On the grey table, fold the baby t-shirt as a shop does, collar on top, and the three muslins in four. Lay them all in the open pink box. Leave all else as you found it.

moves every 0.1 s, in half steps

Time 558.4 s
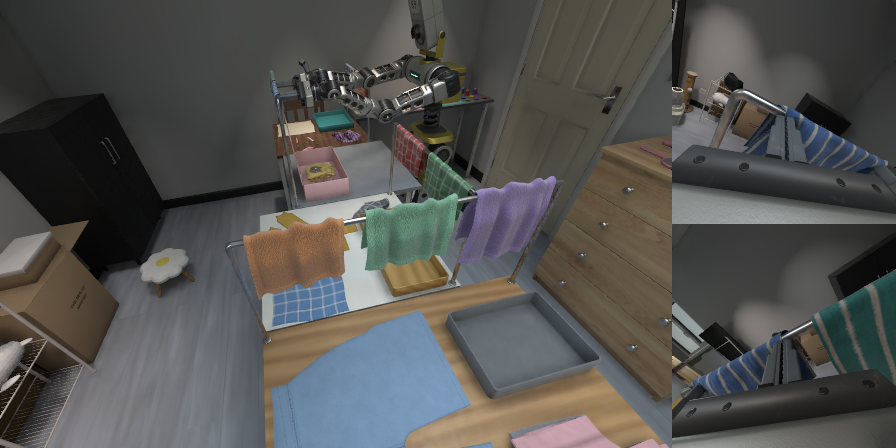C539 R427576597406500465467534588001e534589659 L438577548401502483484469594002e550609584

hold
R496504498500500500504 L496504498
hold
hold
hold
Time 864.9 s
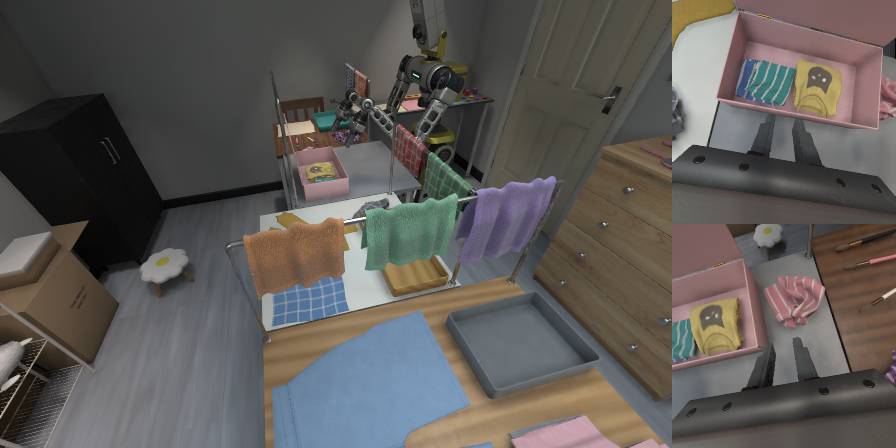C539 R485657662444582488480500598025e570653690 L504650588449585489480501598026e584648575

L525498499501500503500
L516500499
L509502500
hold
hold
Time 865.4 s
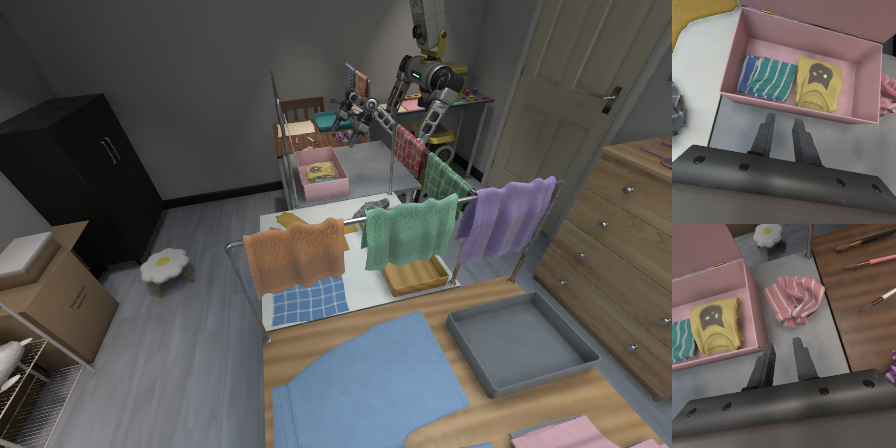C539 R484657662444582488480500598025e570653690 L507650588448585490480500598026e588649574

R496502503500502500509
R490504506500504500500
R479506510500508500500
R470510514500510500500
R464514518500514500500
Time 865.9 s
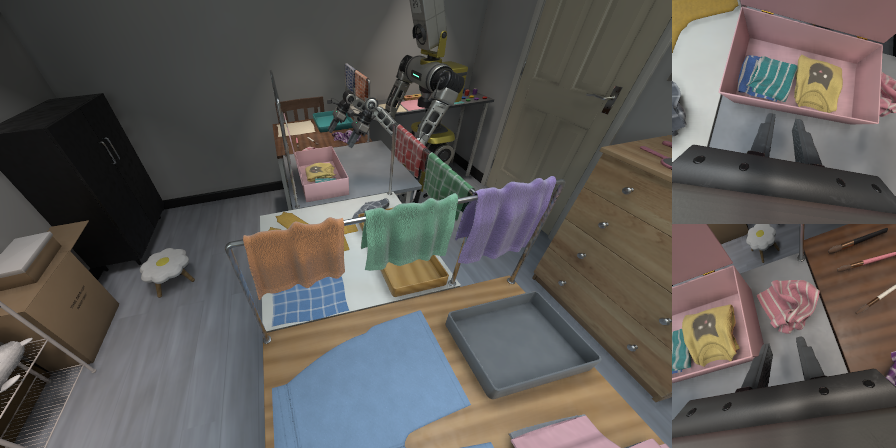C539 R479659664443582492487501599034e568652690 L507650588448585490480500598026e588649575

R460516522500518500500
R460520522500518500500
R460522522502518501500
R460522522502518501500
R460524522500518500500
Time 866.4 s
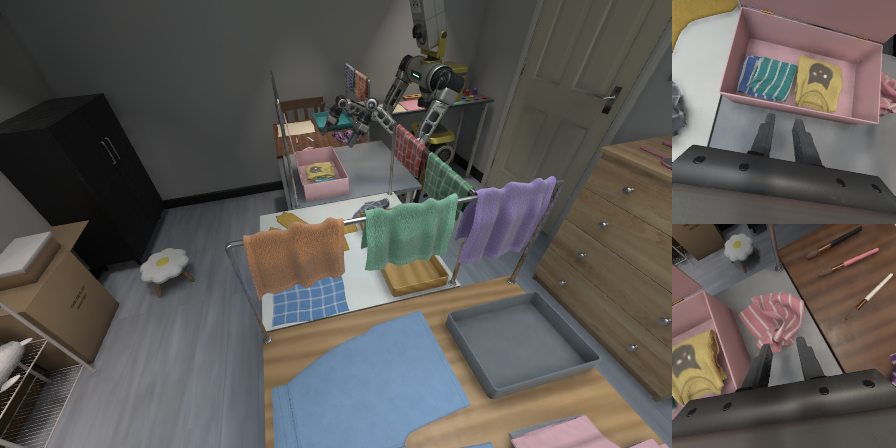C539 R468665671443582503504500600034e563649689 L507650588448585490480500598026e588649575

R462526521500518500500
R463526519500520500500
R464528518499520502500
R466530519499520502500
R466534519500520500500
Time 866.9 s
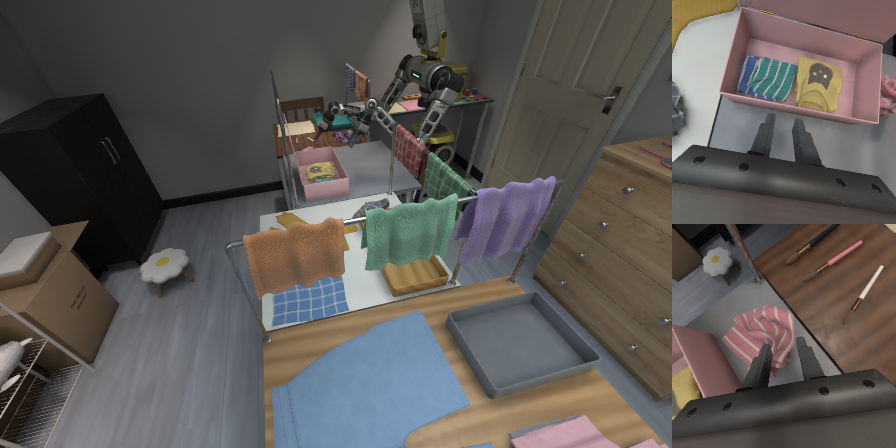C539 R458673676444582513523500597034e557645687 L507650588448585490480500598026e588649575

R467534517500520500500
R472530515500516500500 L500500500
R478526513500514500500
R486518511502510501500
R491510504500506500500
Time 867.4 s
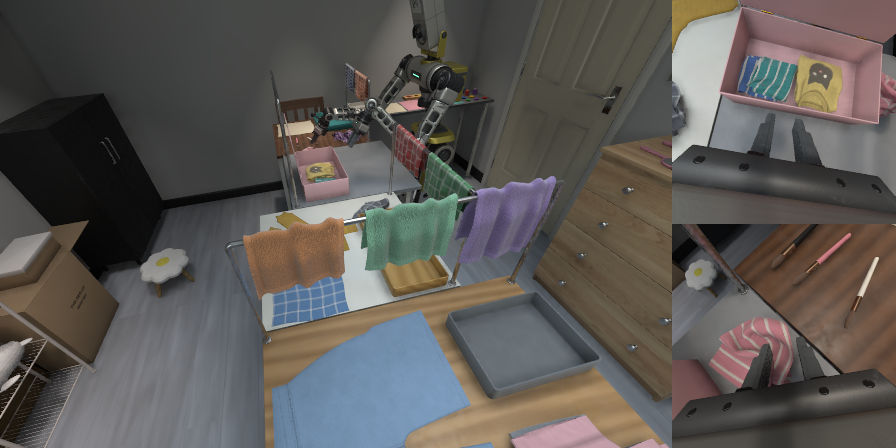C539 R451681680447582521536500593034e551640686 L507650588448585490480500598026e588649575

hold
R500502500
hold
R500500500
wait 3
R501500503
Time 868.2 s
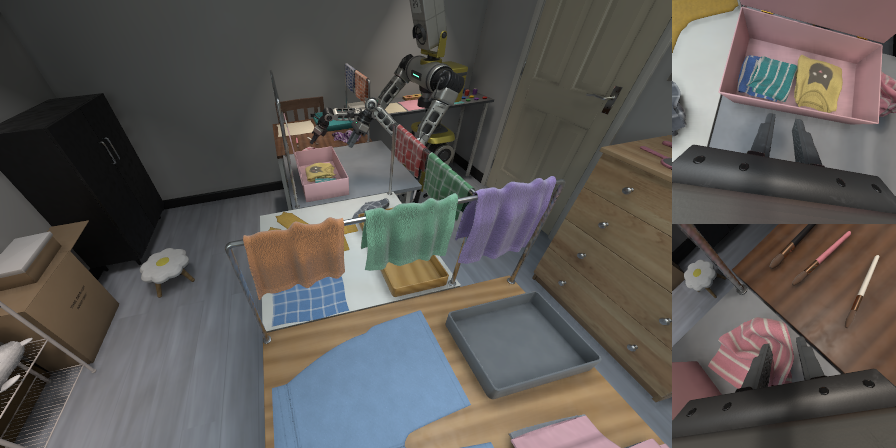C539 R451681680447582521536500593034e550640686 L507650588448585490480500598026e588649575

hold
R500500500
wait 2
R497504501499502502500
R496508504498502504500
R493514505496502504500
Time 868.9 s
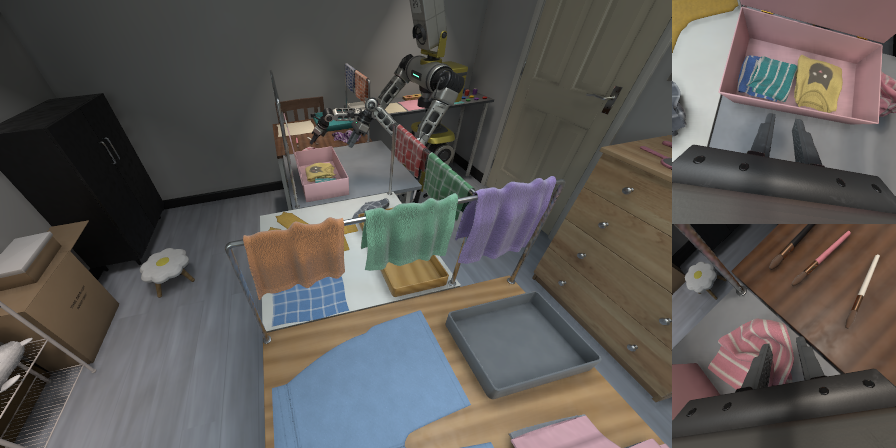C539 R450682680446582521537501593034e550640686 L507650588448585490480500598026e588649575

R490520506494504504500
R487522507494504504500
R487522507496502504500
R488524505496502504500
R489524504496502504500
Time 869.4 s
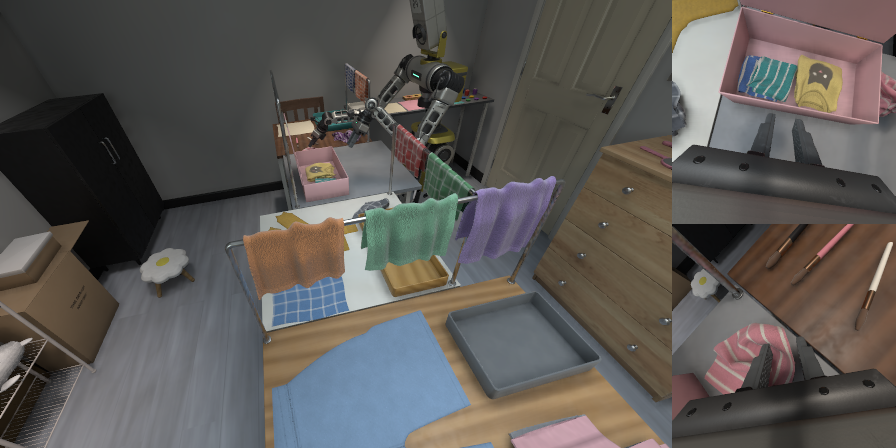C539 R447688682444581518540507591034e549639687 L507650588448585490480500598026e588649575

R492524503
R492522503498500504500
R493516501
R497512501
hold
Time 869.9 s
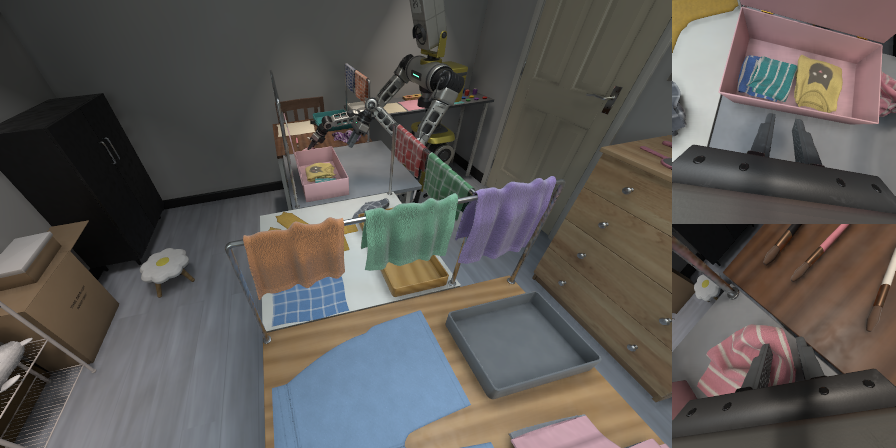C539 R446693682442580517540510591034e547637687 L507650588448585490480500598026e588649575

R500502500
hold
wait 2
R497504501
R496506500
R496506500
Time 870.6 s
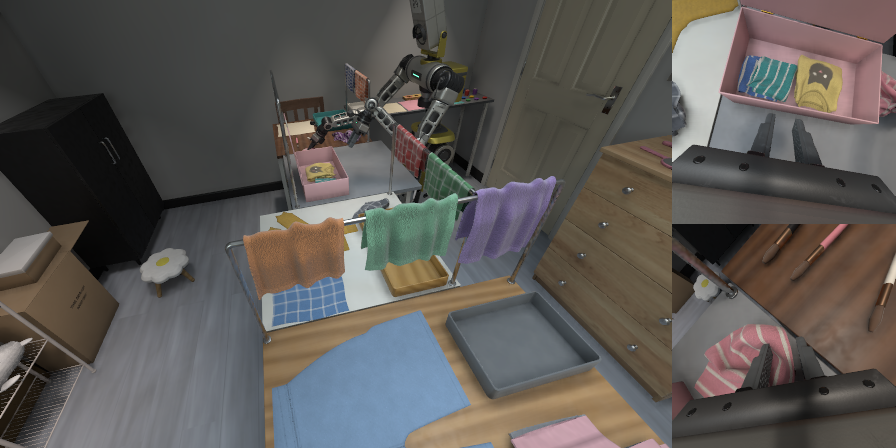C539 R445694682442580517540510591034e546636687 L507650588448585490480500598026e588649575

R496504500499500502500
R497502501
hold
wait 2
R500500500500500500497
R499500497
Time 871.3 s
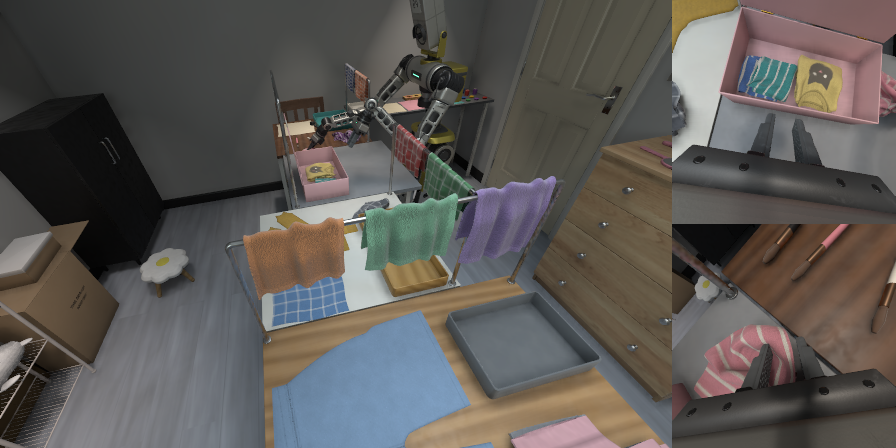C539 R444695682441579516540511591034e546636688 L507650588448585490480500598026e588649575

R497500496
R498500495500500500497
R498500495
R497498496500500500497
R497498496
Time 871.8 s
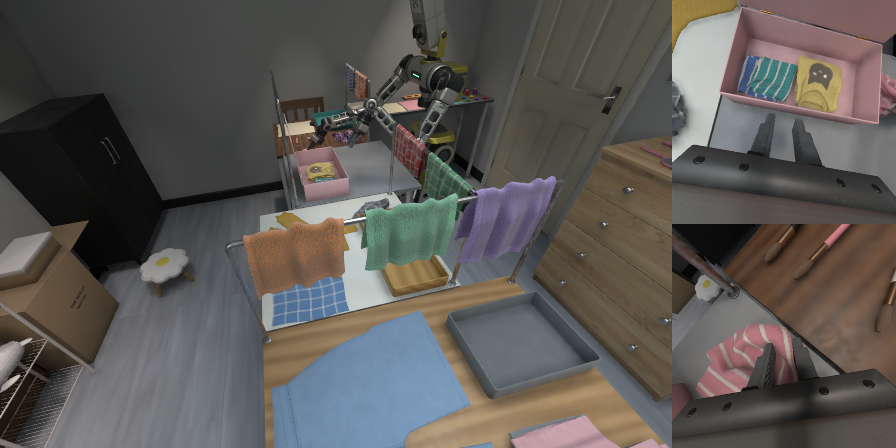C539 R444695681441579516540511591025e545635687 L507650588448585490480500598026e588649575

R499500497500500500497
R499500497
R498500499500500500497
hold
R500500500500500500497
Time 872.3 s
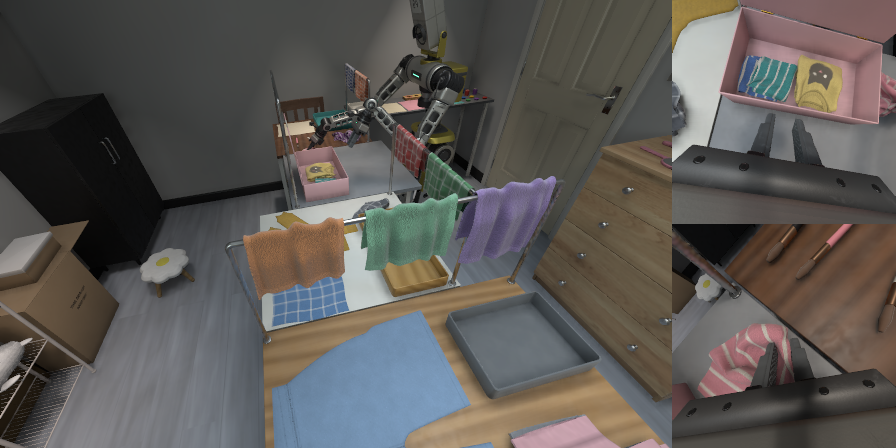C539 R444695681441579516540511591019e544634687 L507650588448585490480500598026e588649575

R502500501
R502500501500500500497
hold
R500500500500500500497
hold
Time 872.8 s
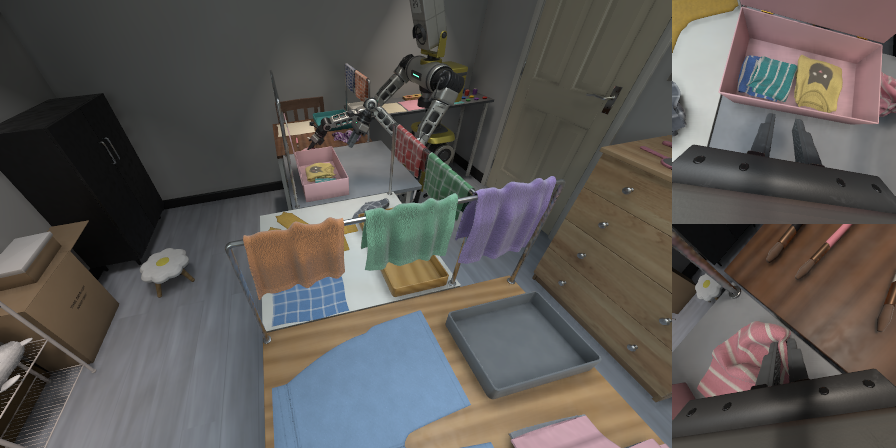C539 R444695681441579516540511591011e545635687 L507650588448585490480500598026e588649575

R500500500500500500497
hold
hold
hold
R500500500500500500497
hold
R500500500500500500497
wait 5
R500498500
R501494498500498500500
R504488497
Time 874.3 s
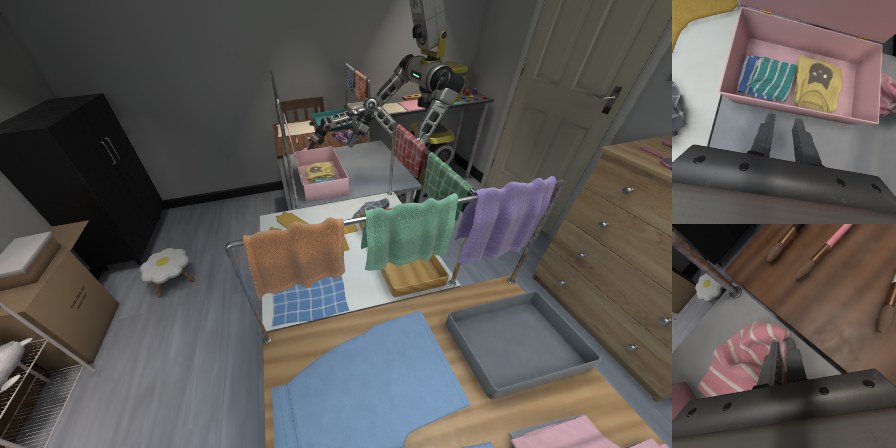C539 R444694681441579516539511591008e545635687 L507650588448585490480500598026e588649575

R506478496503496499500
R509472496504494500500
R509470496504494500500
R509470496503494499500
R507468495503494499500
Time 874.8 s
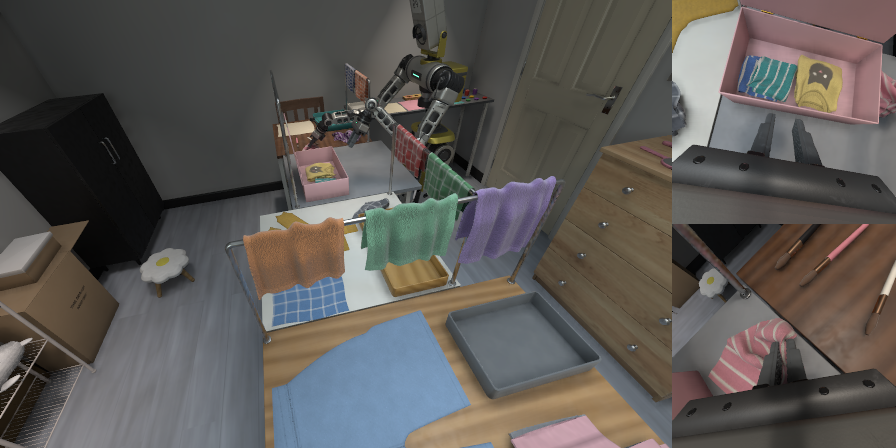C539 R446686680441579515535508593008e549639687 L507650588448585490480500598026e588649575

R507470495504496500500
R507476495504496500500
R504484496
R501492498
hold
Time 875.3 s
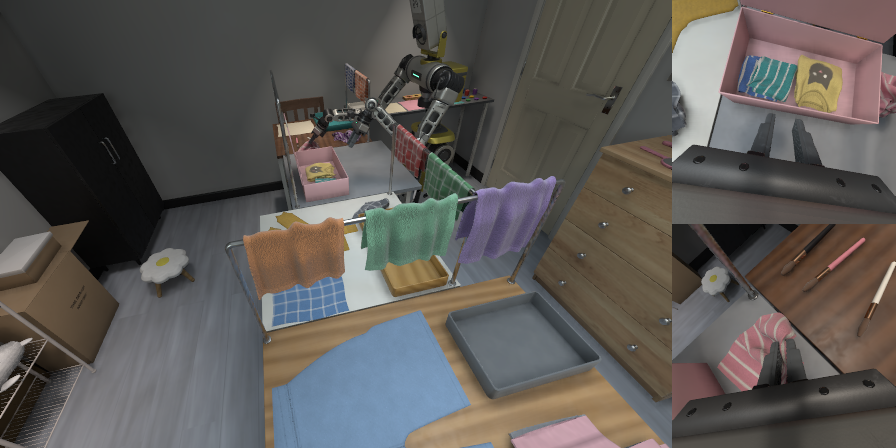C539 R448681679440579516532505595008e551640687 L507650588448585490480500598026e588649575

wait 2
R500498500
R503494499500498500500
R504490497500496500500
R504486496502496501500
R507480495502494501500
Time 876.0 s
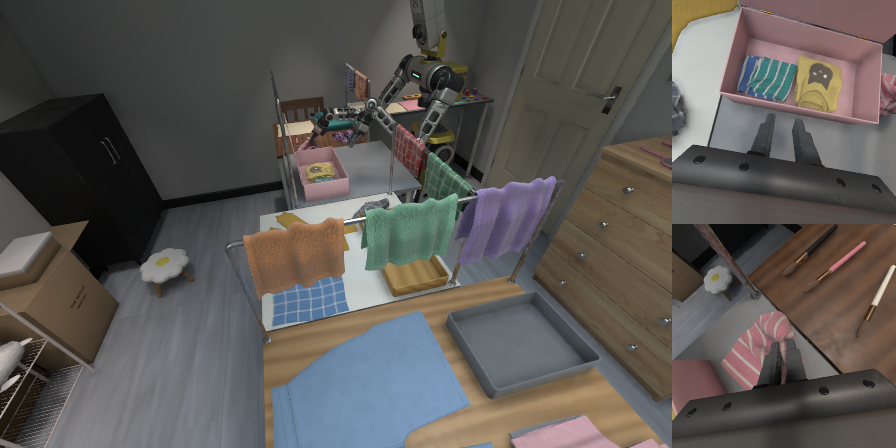C539 R448679678440578515530505595008e551641687 L507650588448585490480500598026e588649575

R508474493502492501500
R508466493502492501500
R511462492504490502500
R512460490504488502500
R513458488502488501500
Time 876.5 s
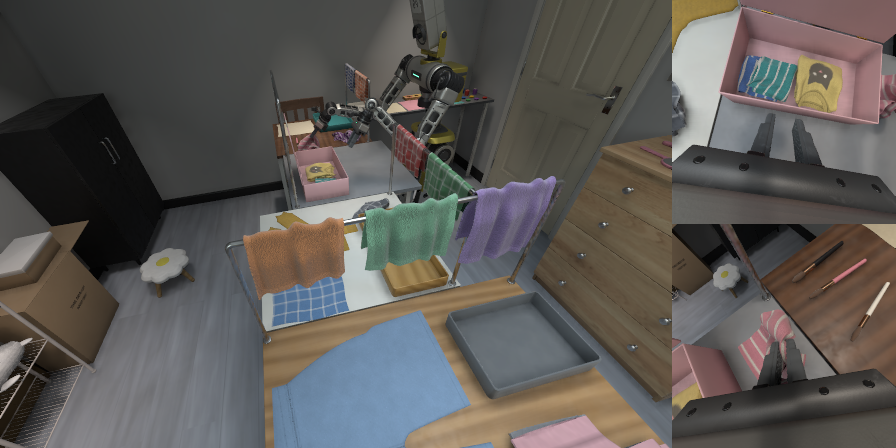C539 R451669676437577511521503598008e554643687 L507650588448585490480500598026e588649575

R513456488502490501500
R513456488504490502500
R513456488502490501500
R512456490501490503500
R512456490501490503500
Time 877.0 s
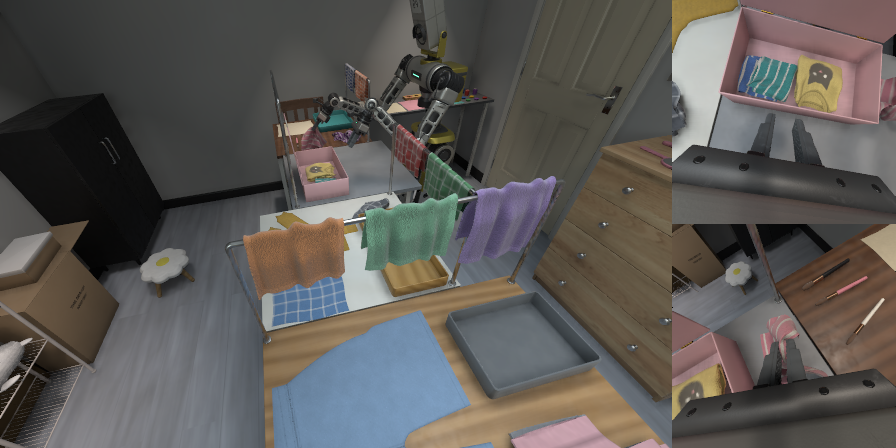C539 R455657673435576506511501599008e554643687 L507650588448585490480500598026e588649575

R514458489502490501500
R513456488501490503500
R513456488501490503500
R513456488501490503500
R512456490501492503500
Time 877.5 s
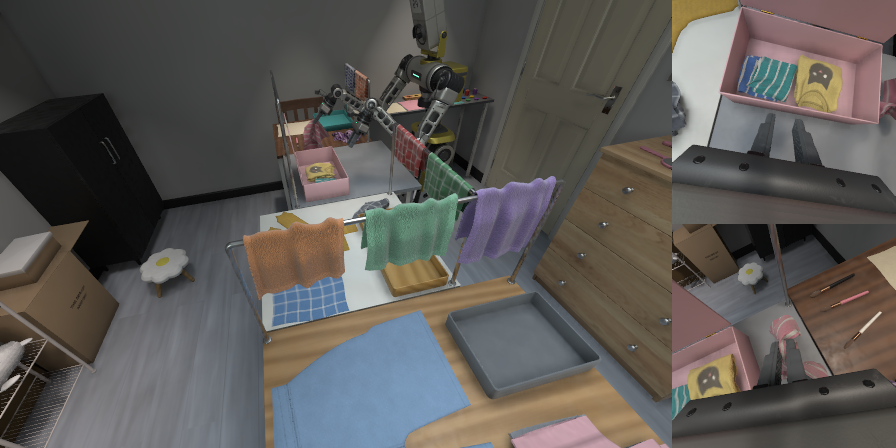C539 R458645669433574500501500600008e553643687 L507650588448585490480500598026e588649575

R513456491501492503500
R514458489501492503500
R513458491501490503500
R513456491498490504500
R513456491498492504500
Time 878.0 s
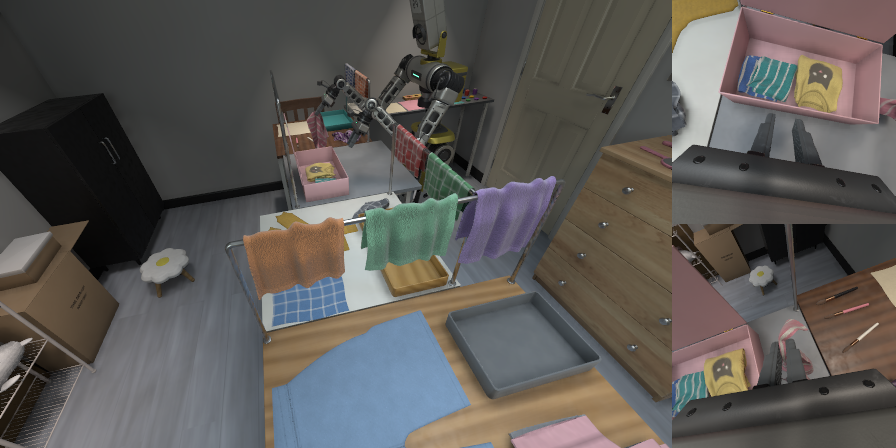C539 R462633667431572494492500600008e551641687 L507650588448585490480500598026e588649575

R513456491501492503500
R515456492501492503500
R515456492498492504500
R513460491498494504500
R513462493501494503500
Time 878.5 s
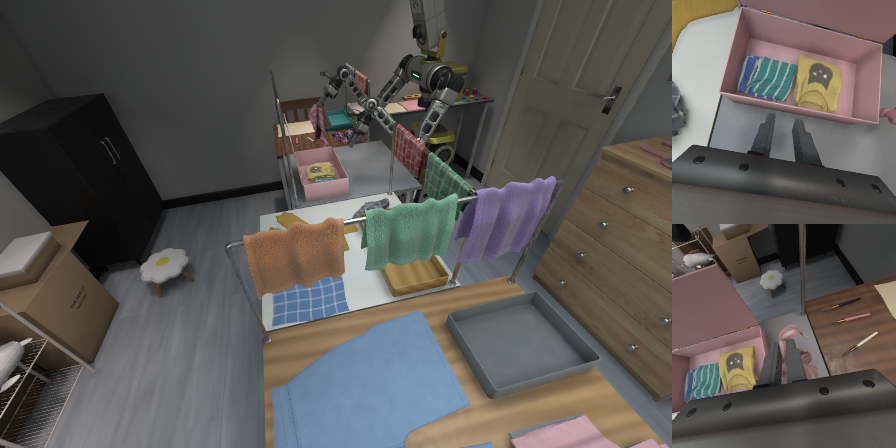C539 R466621665429570489485500599008e548638686 L507650588448585490480500598026e588649575

R513466493499494502500
R511472496499496502500
R508476497499496502500
R506482496499496502500
R504488497
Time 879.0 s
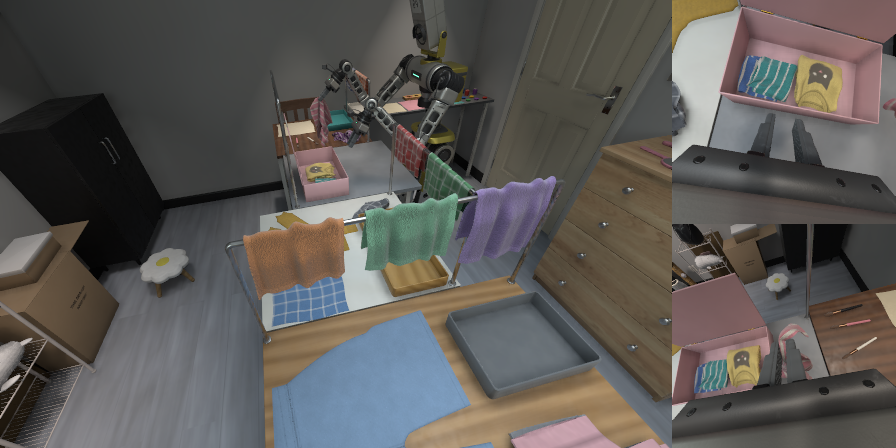C539 R469613663429569486480500598008e546635685 L507650588448585490480500598026e588649575

hold
R500498500
R500498500
hold
hold
